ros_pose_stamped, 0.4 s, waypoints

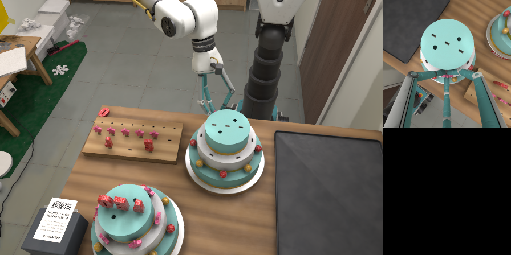R 490 -130 979, 27 23 -93, 17 -97 -19, 8, tips 0 -11 199, 8 2 198, -11 5 198. Base. Camera 1036 -24 1638, -58 -19 -79, -27 96 -4
pose: {position: {x: 0.4904, y: -0.1299, z: 0.9789}, orientation: {x: -0.981, y: -0.068, z: -0.147, w: 0.108}}
gripper: {position: 0.0080}
thumb: {thumb_x: 0.0000, thumb_y: -0.0112, thumb_z: 0.1986}
index: {index_x: 0.0075, index_y: 0.0022, index_z: 0.1980}
middle: {middle_x: -0.0109, middle_y: 0.0053, middle_z: 0.1984}
base: {forward: 0.0000, left: 0.0000, turn_left: 0.000}

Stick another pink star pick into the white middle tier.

pose: {position: {x: 0.4867, y: -0.1317, z: 0.9790}, orientation: {x: -0.981, y: -0.069, z: -0.147, w: 0.108}}
gripper: {position: 0.0371}
thumb: {thumb_x: 0.0000, thumb_y: -0.0251, thumb_z: 0.1994}
index: {index_x: 0.0221, index_y: 0.0129, index_z: 0.1992}
middle: {middle_x: -0.0218, middle_y: 0.0126, middle_z: 0.1995}
base: {forward: 0.0000, left: -0.0001, turn_left: 0.000}
